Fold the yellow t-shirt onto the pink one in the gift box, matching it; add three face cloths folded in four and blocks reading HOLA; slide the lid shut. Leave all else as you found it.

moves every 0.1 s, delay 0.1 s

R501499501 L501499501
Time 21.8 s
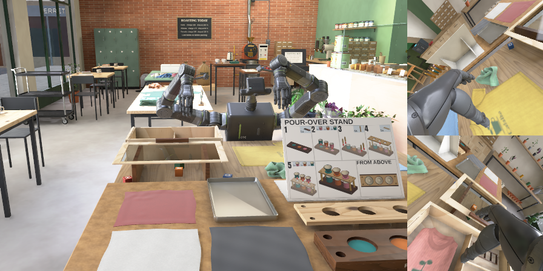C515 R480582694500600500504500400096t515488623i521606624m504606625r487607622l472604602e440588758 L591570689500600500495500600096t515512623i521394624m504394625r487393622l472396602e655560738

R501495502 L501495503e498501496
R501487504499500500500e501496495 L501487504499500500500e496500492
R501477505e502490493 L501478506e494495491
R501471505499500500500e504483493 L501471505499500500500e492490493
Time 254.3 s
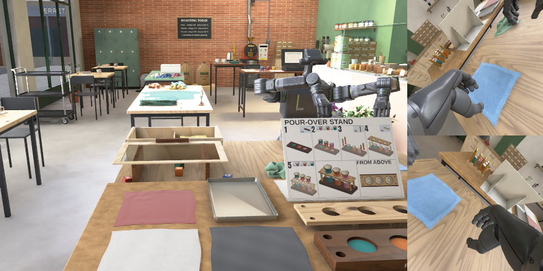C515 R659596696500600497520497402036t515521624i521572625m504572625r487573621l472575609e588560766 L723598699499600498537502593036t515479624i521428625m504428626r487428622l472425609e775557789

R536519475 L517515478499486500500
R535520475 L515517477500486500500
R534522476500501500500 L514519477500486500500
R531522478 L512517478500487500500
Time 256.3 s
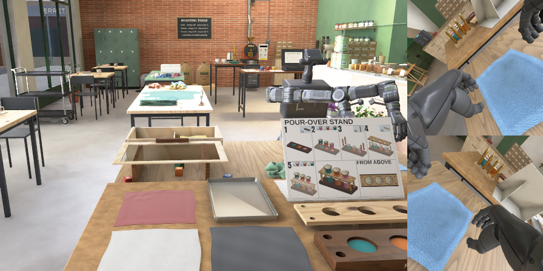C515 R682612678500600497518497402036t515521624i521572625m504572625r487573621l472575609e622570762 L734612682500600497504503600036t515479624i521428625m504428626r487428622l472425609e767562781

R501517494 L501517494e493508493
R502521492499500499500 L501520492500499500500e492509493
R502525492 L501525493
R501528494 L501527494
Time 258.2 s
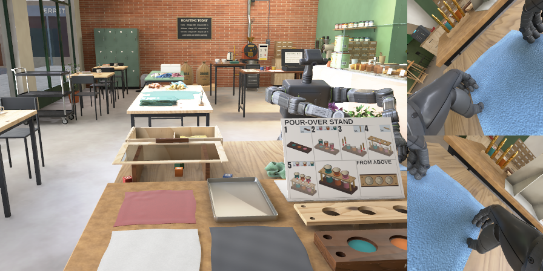C515 R684637673501600496518496402036t515521624i521572625m504572625r487573621l472575609e632584763 L735637677500600497502503600036t515479624i521428625m504428626r487428622l472425609e763574776

hold
hold
hold
hold
R499500502t500499500 L499499501
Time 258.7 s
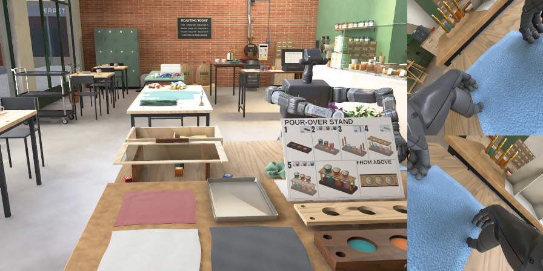C515 R684637673501600496518496402035t515522625i521572625m504572625r487573621l472575609e631584763 L735637677500600497502503600036t515478624i521428625m504428626r487428622l472425609e763573776

R499501502 L499500501t501500500
L499502501
R499501502t500498499 L499503501
R499502502
hold
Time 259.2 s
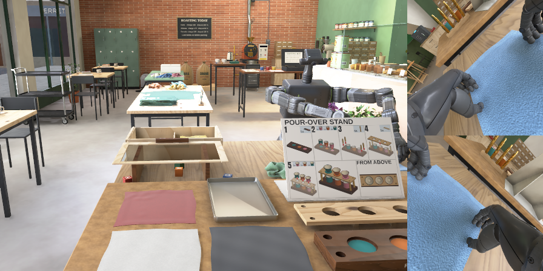C515 R684637673501600496518496402035t515522624i521572625m504573625r487573621l472575609e632585763 L735637677500600497502503600036t515479624i521428625m504428625r487428622l472425609e762574776

hold
Rr500499500l500498500 L499503502
Rt500504500i500497500m500499500r500495500l500494500 Li500499501
Rt501510499i500495499m500497499 Lt501500500
Rt501513498i500493499m500496499
Rt501510498r500497500l501498500 Li500499500
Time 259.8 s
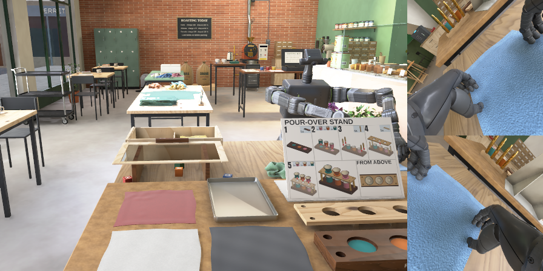C515 R684638673501600496518496402028t515526623i521569625m504571625r487568621l472570609e632585763 L735638677500600497502503600036t515478624i521428626m504427625r487428622l472425609e762574776

Rt500503500m500498500r500497500l501498500
Rt500498501i500499500r500497500l500497500 Lm500500499
Rt500500501i500499500m500498500r500497500l500497500 Lt501498500i500504500m500503500r500504499l500503500
R498501502t501513496i499492498m500494499 Lt500496500i500506500m500505500r500506499l500505500
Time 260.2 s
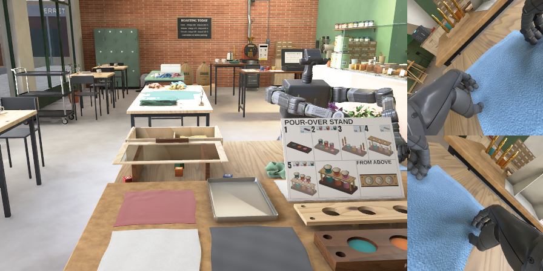C515 R684638673501600496518496402018t516533623i521565624m504568624r487564621l472566609e632585763 L735638677500600497502503600035t515478624i521429626m504429625r487430622l472427609e762574776

R498502502t503527488i499484495m500490498r500498500l500498500 Ll500505500
R498502501t504532484i499481493m500489497r500498500l500498500 Lt500495500i500507499m500505500r500505500l500505500
Ri500484494m500490497r500497500l500497500 Lt501495500i500507500m500505500r500504500l500505500
Rt503524487i500483494r500497500l500497500 Lm500505500r500504500l500505500
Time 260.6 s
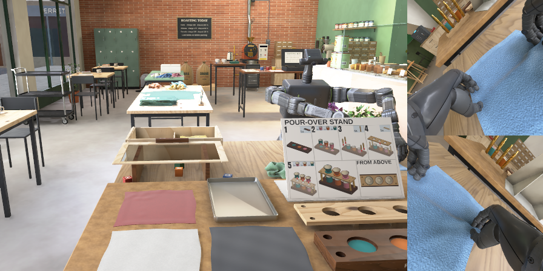C515 R684638673501600496518496402001t517544619i521560623m504561623r487561621l472563609e632585763 L735638677500600497502503600024t514475624i521437626m504435625r487436621l472433609e762574776

R498502502t503524487i500482494m501491498r500497500l500497500 Lt501495500i500505500m500505500r500504500l500505500
Rt502525486i499481493m501491497r500497500l500497500 Lt501495500i500507499m500505500r500504500l500505500
R498503502t502526486i498480493m501490497r500497500l500497500 Lt500495500i500507499m500505500r500504500l500505500
Rt502526485i497480492r500497500l500497500 Lt500494500i500506500m500505500r500504500l500505500
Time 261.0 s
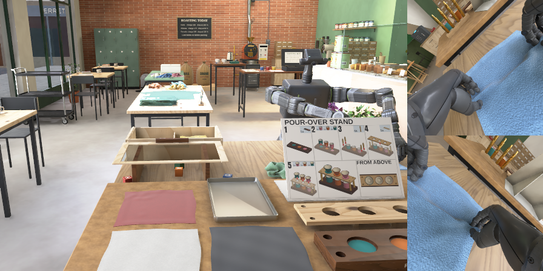C515 R684638673501600495518495402000t518544620i523560624m504560624r487558621l472560609e632585763 L735638677500600497502503600015t515471625i521442625m504440625r487440621l472439609e762574776

Rt502527485i497479492m500489497r500497500l500497500 L500503501t500494500i500505500m500505500r500504500l500505500
R498503502t503528484i499478491m500489496r500497500l500497500 Lt500494500i500505500m500505500r500504500l501505500
Ri501477491 Lt500494500i500507499m500505500r500505500l501505500
Rt503529483m501490496r500498500l500498500 Lt500493500i500507499m500505500r500505500l500505500
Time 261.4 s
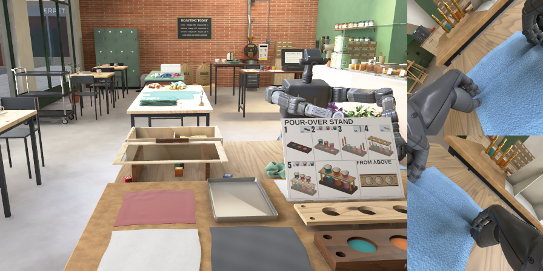C515 R684638673501600495518495402000t518546620i526558625m503557624r487554621l472556609e632585763 L734637677500600497502503600005t514466625i521448626m504446626r487446621l473446609e762574776

R498502502m501490496r500498500 Lt501492500m500505500r500505500l500505500
Rt503528483i495477490l500498500 Lt501497499m500506500r500505500l500505500
Li499503499m500506499r500505500
R497503501t504529483m501490496r500499500 Lt502477492i498512495m500506496
